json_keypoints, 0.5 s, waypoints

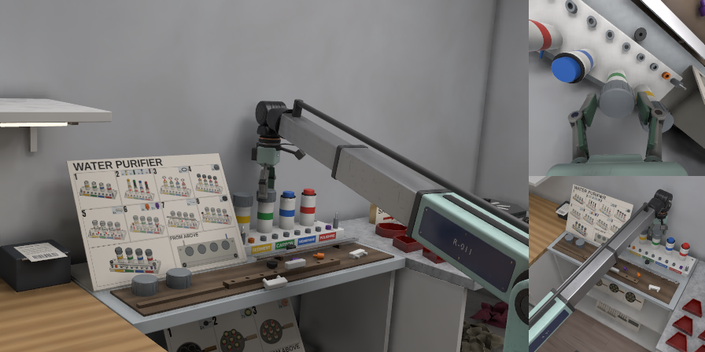R 992 -180 147, 0 0 -100, -57 82 0, 65. Base. Camera -327 943 495, 75 -64 -17, -64 -77 6
{"arm": {"points": [991.9, -180.5, 266.6, 1015.9, -215.0, 146.5, 967.5, -145.8, 146.6]}, "base": [0.0, 0.0, 0.000]}

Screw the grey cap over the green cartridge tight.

{"arm": {"points": [991.9, -180.4, 266.6, 969.8, -216.3, 146.6, 1013.7, -144.1, 146.7]}, "base": [-0.2, 0.0, 0.000]}
